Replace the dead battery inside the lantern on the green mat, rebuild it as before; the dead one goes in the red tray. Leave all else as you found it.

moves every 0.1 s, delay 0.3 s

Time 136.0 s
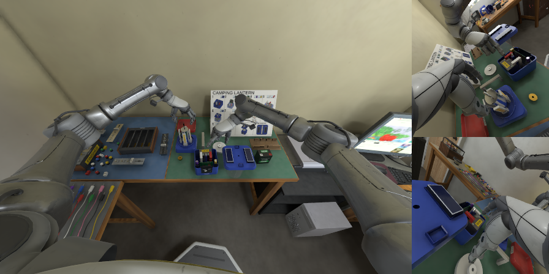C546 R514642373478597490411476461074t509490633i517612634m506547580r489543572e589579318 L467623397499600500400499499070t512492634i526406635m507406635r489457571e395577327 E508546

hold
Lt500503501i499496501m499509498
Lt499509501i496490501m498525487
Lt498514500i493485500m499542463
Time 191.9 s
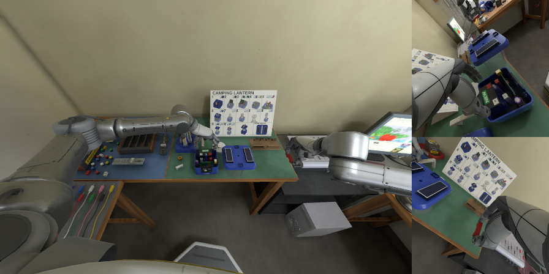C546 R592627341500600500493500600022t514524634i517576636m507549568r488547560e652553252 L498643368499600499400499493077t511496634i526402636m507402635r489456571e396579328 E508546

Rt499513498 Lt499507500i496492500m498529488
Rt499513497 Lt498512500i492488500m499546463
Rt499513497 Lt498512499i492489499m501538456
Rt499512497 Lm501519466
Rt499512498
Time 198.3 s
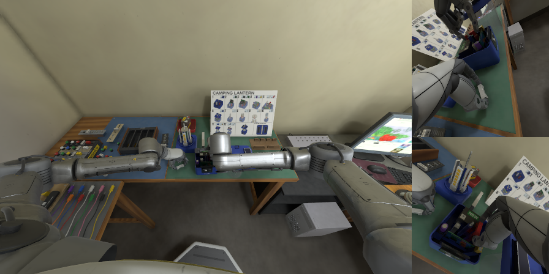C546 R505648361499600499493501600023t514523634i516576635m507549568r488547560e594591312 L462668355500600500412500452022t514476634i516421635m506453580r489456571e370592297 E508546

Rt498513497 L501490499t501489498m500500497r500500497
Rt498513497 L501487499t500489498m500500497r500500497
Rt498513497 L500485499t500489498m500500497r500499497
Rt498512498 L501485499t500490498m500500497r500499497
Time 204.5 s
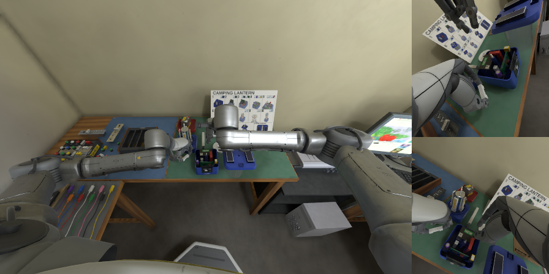C546 R501618363480598496494503600004t516536634i517565636m507547580r489544572e599578315 L473648357500600500439500421022t514476634i517423635m507452568r488453560e377598301 E508546

R549507481501506518500 L525486502500474501500t500490498
R552512479502507518500 L523488502500476501500t500490498
R553514478502507518500e548520427 L520497501501480501500t500490498
R553515477501507518500 L515508501501485501500t500490498
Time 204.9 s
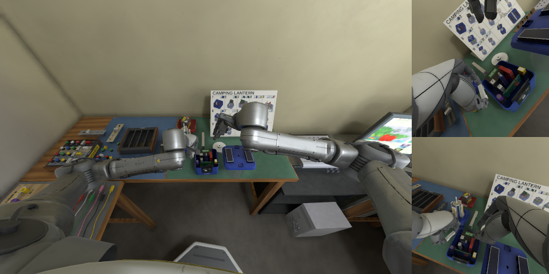C546 R511611359455589497500503600004t516536634i517565636m507547580r489544572e616584302 L483642358500600500475500403022t514476634i517423635m507452568r488453560e394610308 E508546

R553515477501506518500 L508517500500491501500t500490498
R553516478502506518500 L503520500t500490498e506506498
R552517479502507518500 L500515500t500490498
R551518479502508518500 L499506499t500490498
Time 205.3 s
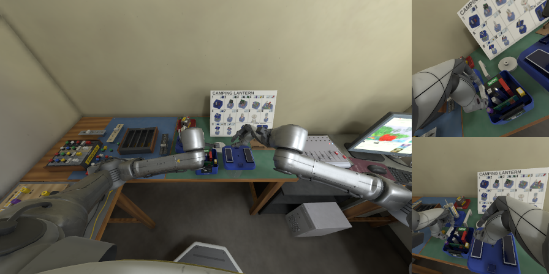C546 R532616351434575505510502600004t516536634i517565636m507547580r489544572e635593273 L491641360500600500505500400022t514476634i517423635m507452568r488453560e410616312 E508546

R547524479503509519500 Lt500490498
R542534481504511519500 Lt500490498
R527546485505512518500 Lt500490498
R510554491506514515500 Lt500490498
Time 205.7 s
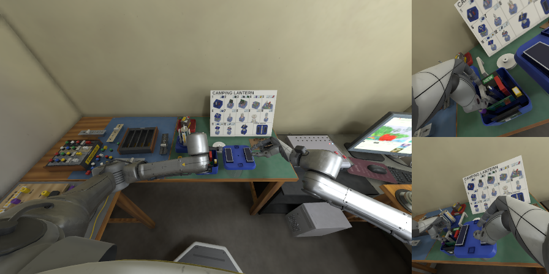C546 R553621343418555514518503598004t516536634i517565636m507547580r489544572e645594241 L492646360500600500508500400022t514476634i517423635m507452568r488453560e411618311 E508546

R495555496506513512500 L498500500t500490498
R485549500506512508500 Lt500490498
R483538502504509505500 Lt500490498
R486528502503507503500 Lt500490498
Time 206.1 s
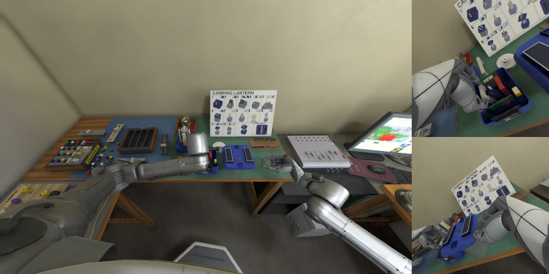C546 R565637338410532531533503594004t516536634i517565636m507547580r489544572e633613218 L492646360500600500508500400022t514476634i517423635m507452568r488453560e411618311 E508546

R492516501 Lt500490498
Lt500490498
Lt500490498
Lt500490498
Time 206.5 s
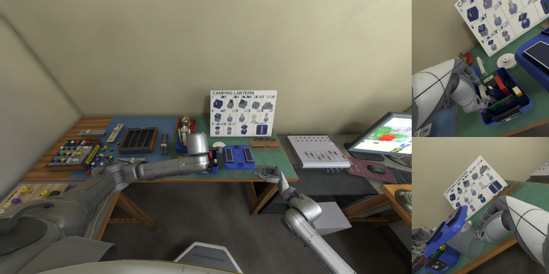C546 R560653339413521544545500589004t516536634i517565636m507547580r489544572e612633210 L492646360500600500508500400022t514476634i517423635m507452568r488453560e412618311 E508546

Lt500490498
Lt500490498
Lt500490498
Lt500490498
Lt500490498
Lt500490498
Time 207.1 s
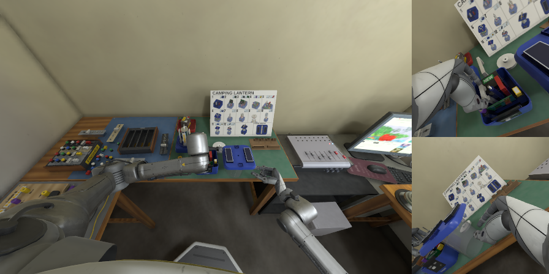C546 R559654340413521545546500589004t516536634i517565636m507547580r489544572e609634210 L492646360500600500508500400022t514476634i517423635m507452568r488453560e411618311 E508546

Lt500490498
L498499500t500490498
Lt500490498
Lt500490498
Lt500490498
R499499499 Lt500490498
L499500499501499500500t500490498
L499501499501497500500t500490498
L500501500501496500500t500490498
L500501500t500490498
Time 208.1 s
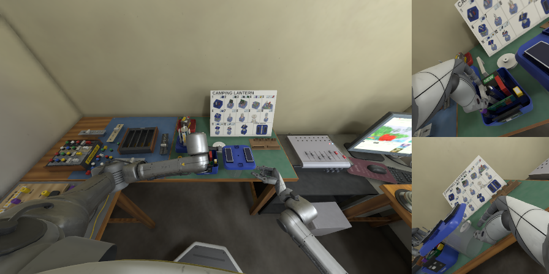C546 R559654340413521545546500589004t516536634i517565636m507547580r489544572e609634210 L492646360500600500508500400022t514476634i517423635m507452568r488453560e411618311 E508546

L500502499t500490498
L499503499t500490498
L499503499t500490498
Lt500490498
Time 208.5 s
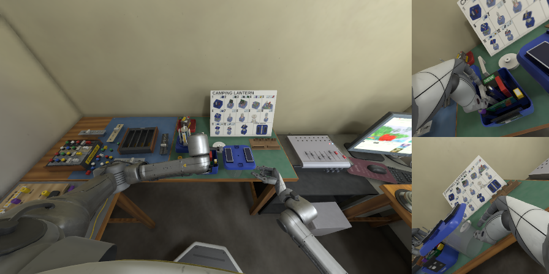C546 R559654340413521545546500589004t516536634i517565636m507547580r489544572e609634210 L492647361499600501512501401022t514476634i517423635m507452568r488453560e412619311 E508546

Lt500490498
Lt500490498
Lt500490498
Lt500490498
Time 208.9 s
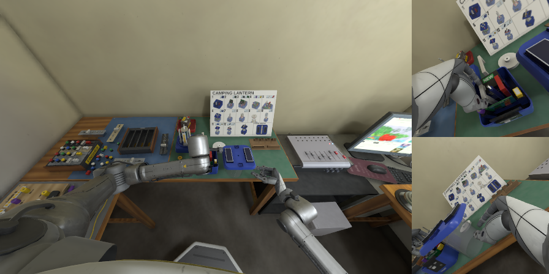C546 R559654340413521545546500589004t516536634i517565636m507547580r489544572e609634210 L492648361499600501512501401022t514476634i517423635m507452568r488453560e412619310 E508546

Lt500490498
Lt500493499i501507499
Lt500498500i500502500
Lt500501500i500499500
hold
Lt500501500i500499500
Lt500501500i500499500
Lt500502500i500498500
hold
Lt500502500m500501503r500501503
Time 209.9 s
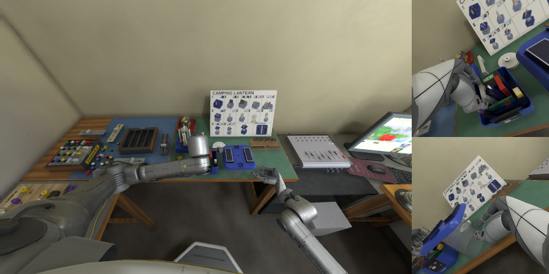C546 R559654340413521545546500589004t516536634i517565636m507547580r489544572e609634210 L492648361499600501512501401025t514477634i517421635m507452568r488453560e412619310 E508546

Li500499500m500501507r501503506
L500497499m500502508r501503507
L500493499t500501500m500501507r500502507
L500489499i500499500m500500505r500501505
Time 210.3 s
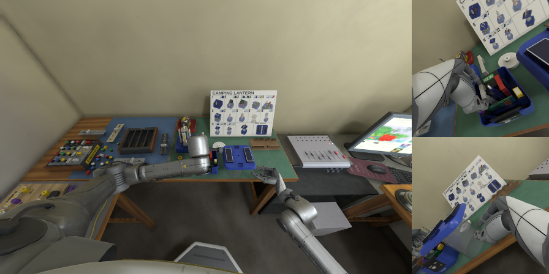C546 R559654340413521545546500589004t516536634i517565636m507547580r489544572e609634210 L492648361499600501512501401027t514479634i517419635m507452570r489454562e412619310 E508546

L499487499m500499504
L499487499t500498500i499501500r500500502
L500492499t501494500i500505500r500500501
L501497499t502491500i500509500
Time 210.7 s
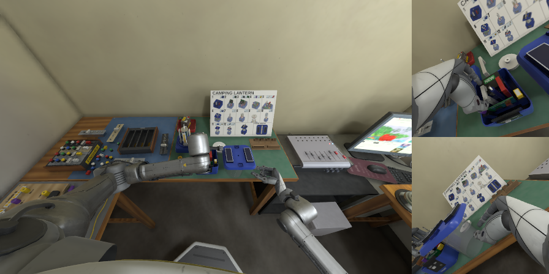C546 R559654340413521545546500589004t516536634i517565636m507547580r489544572e609634210 L492646361499600501512501401028t514480634i517419635m507454578r489457570e413619311 E508546

Lt502490500i500511500
Lt501491500i500511500
Lt500499500i500502500
Lt501485496i502516495m500500498r500500498
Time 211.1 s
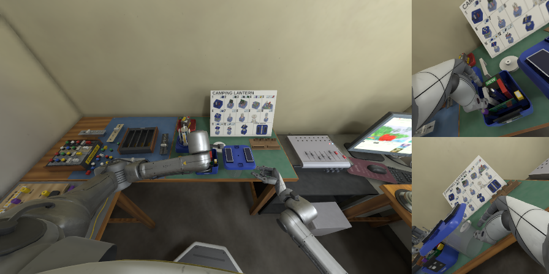C546 R559654340413521545546500589004t516536634i517565636m507547580r489544572e609634210 L492643361500600501512501401021t514475634i517423635m507453580r489457571e413618312 E508546

Lt500501500i500502500m499500500r500499500
Lt500500501i500501501m500500501r500500501
Lt499503502m500500501r500500501
L499500499t500499500i500501500
